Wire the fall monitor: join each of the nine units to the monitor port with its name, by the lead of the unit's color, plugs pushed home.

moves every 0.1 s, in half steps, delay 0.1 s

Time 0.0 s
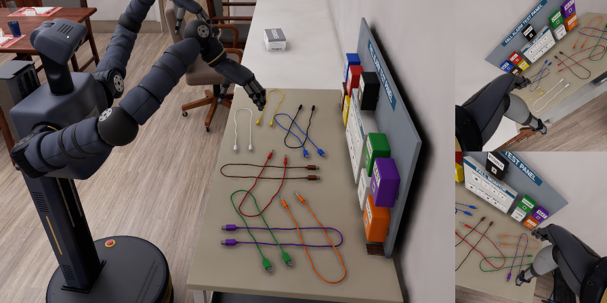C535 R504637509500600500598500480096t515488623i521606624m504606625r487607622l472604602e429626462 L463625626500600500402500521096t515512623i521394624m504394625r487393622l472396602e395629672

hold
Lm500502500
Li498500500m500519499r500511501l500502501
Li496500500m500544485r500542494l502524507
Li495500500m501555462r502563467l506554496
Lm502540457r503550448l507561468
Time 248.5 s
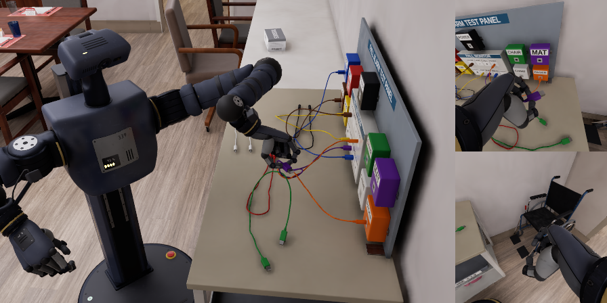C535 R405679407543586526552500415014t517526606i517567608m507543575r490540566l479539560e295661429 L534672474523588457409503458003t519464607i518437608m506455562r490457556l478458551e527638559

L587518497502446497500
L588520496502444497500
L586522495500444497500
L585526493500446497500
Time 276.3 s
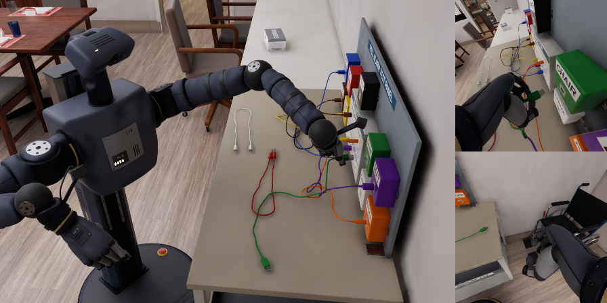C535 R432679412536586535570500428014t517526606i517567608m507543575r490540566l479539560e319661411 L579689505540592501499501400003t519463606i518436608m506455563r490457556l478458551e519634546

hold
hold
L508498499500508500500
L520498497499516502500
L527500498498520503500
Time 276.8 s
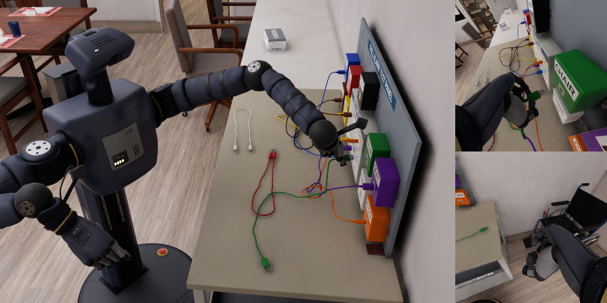C535 R432679412536586535570500428014t517526606i517567608m507543575r490540566l479539560e319661411 L580689505540591500497501400003t519463606i518436608m506455563r490457556l478458551e519635546

L528500499498520503500
L526500499499518502500
L521500498499516502500
L517500498
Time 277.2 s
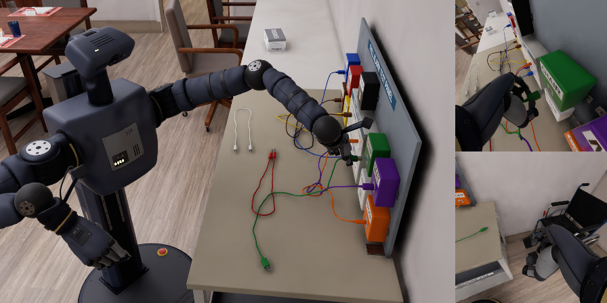C535 R432679412536586535570500428014t517526606i517567608m507543575r490540566l479539560e319661411 L586689504538592493482500402003t519463606i518436608m506455563r490457556l478458551e520635548

L511500498
L508500499
L508500499
L506500499
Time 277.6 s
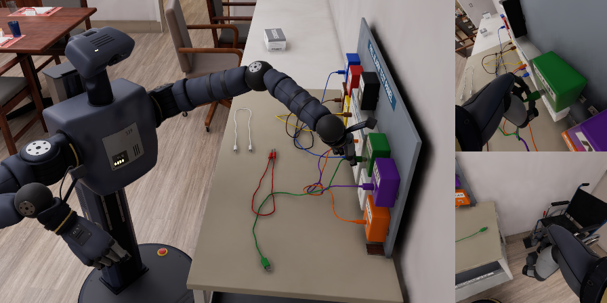C535 R432679412536586535570500428014t517526606i517567608m507543575r490540566l479539560e319661411 L589689504537592491479499402003t519463606i518436608m506455563r490457556l478458551e520636548

L506498499
L506498499
L507500500
L507500500
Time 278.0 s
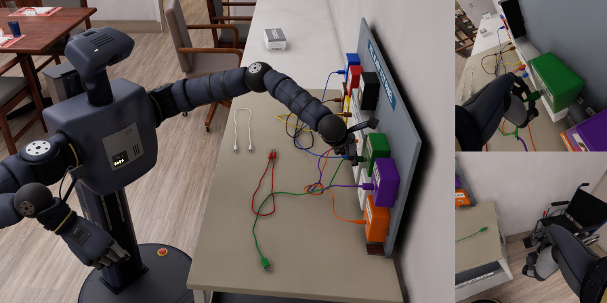C535 R432679412536586535570500428014t517526606i517567608m507543575r490540566l479539560e319661411 L590689503537592491479499402003t519463606i518436607m506455563r490457556l478458551e520636547

Lt502473479i509535469
hold
hold
L511500498
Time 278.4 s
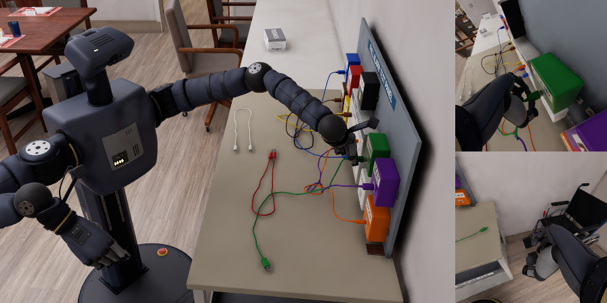C535 R432679412536586535570500428014t517526606i517567608m507543575r490540566l479539560e319661411 L590689503537592491479499402003t518463606i518436607m506455563r490457556l478458551e520637547

L517500498
L518502496500502500500
L518502496
L515502496
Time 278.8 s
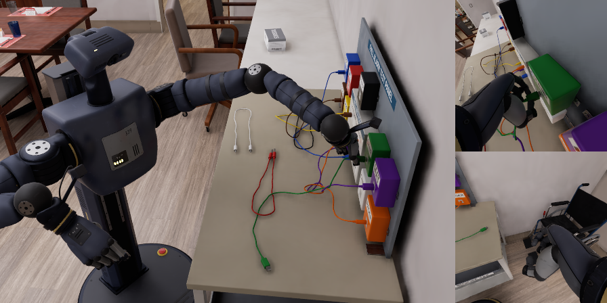C535 R432679413536586535570500428014t517526606i517567608m507543575r490540566l479539560e319661411 L592689503537592491479499402003t516463606i518435607m506455563r490457556l478458551e520637545

L512502497
L512502497
L514500495
hold
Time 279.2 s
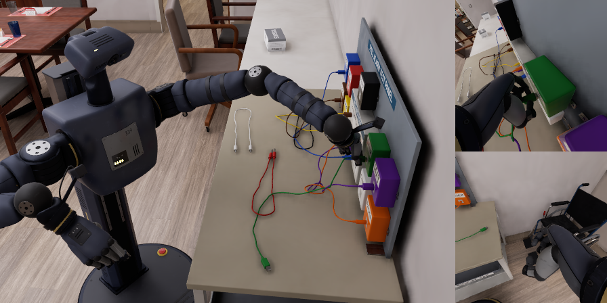C535 R432679413536586535570500428014t517526606i517567608m507543575r490540566l479539560e319661411 L594689503537592491479499402003t514463606i518435607m506455563r490457556l478458551e520638544

L508502496
hold
hold
L501500498
